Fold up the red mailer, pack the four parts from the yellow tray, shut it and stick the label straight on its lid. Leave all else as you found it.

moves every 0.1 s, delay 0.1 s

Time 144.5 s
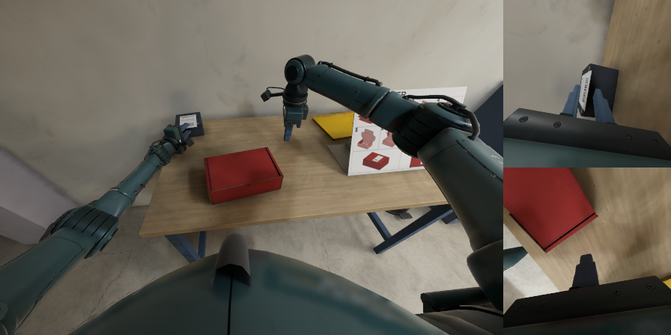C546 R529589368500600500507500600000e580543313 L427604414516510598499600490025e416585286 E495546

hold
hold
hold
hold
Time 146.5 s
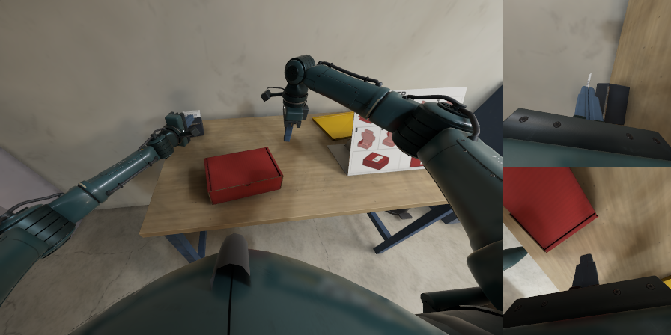C546 R529589368500600500507500600000e580543313 L441585402515510598499600491000e399577281 E495546

L541491458
L542492459
L543493459
L543493459
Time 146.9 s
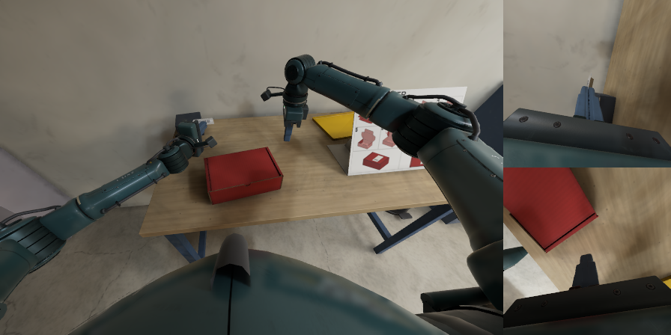C546 R529589368500600500507500600000e580543313 L460582381515510598499600490000e397581276 E495546

L543494459
L543497460e517515501
L544500461e522516502
L544504461e526519501
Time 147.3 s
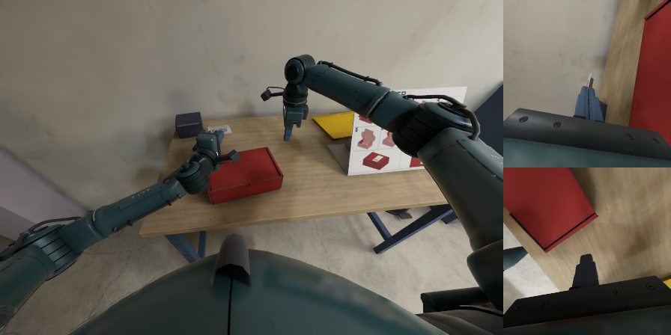C546 R529589368500600500507500600000e580543313 L478581364515509598499600491000e404588276 E495546

L544508461e530521499
L541513462
L538517463
L525522474
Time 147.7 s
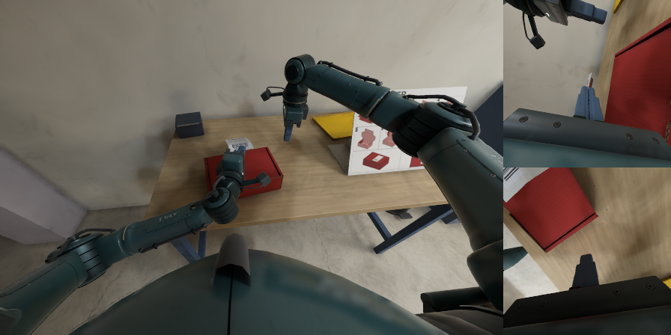C546 R529589368500600500507500600000e580543313 L494585349515509598499600491000e413595275 E495546

L513524487499500500500
L504517496
hold
hold
